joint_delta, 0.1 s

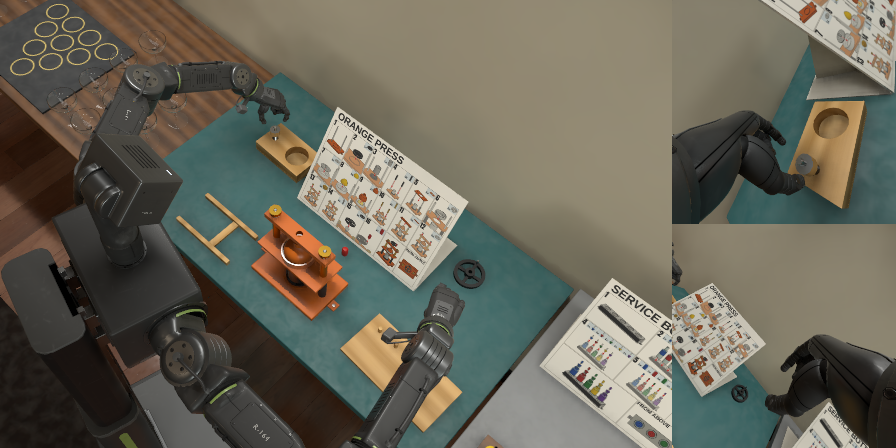R joints 119 83 -117 108 113 -29 -22, 560 -313 378, 35 25 -91, 74 52 42, 23, tips 12 15 104, 13 64 105, 5 37 62, -8 34 55, -18 33 50. L joints 74 57 -103 54 131 -33 -49, 618 454 114, 0 -1 -100, -92 38 0, 30, tips 13 -10 104, 12 -69 105, 5 -37 62, -9 -34 55, -18 -33 50. Torso joints 801. Base. Camera 32 -661 1622, 31 42 -85, 84 -54 5

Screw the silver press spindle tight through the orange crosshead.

R500500500500499500501501t500500500i500500500m500500499r500500499l500500500 L487492506491506505491499t500499500i500501500m500500500r500500500l500500499 B500500500
